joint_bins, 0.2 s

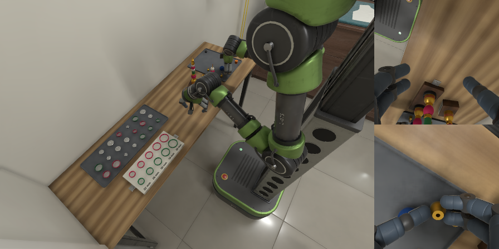R joints -4 -14 113 -34 -77 -121, 414 -259 845, 1 0 -100, -59 81 0, 12, tips 0 -16 129, 12 13 131, -12 14 131. L joints -13 -25 135 -12 -69 -140, 373 144 938, 10 -25 -96, 93 36 0, 71, tips 0 45 145, 12 -43 146, -12 -43 147. Torso joints 683. Base. Camera 29 603 1629, 38 -42 -82, -82 -57 -8

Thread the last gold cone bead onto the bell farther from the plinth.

128 128 129 128 127 128 17 128 128 128 128 128 128 128 128 128 128 128 128 128 128 128 145 128 128 128 128 128 128 128 128 128 128 128 128 128
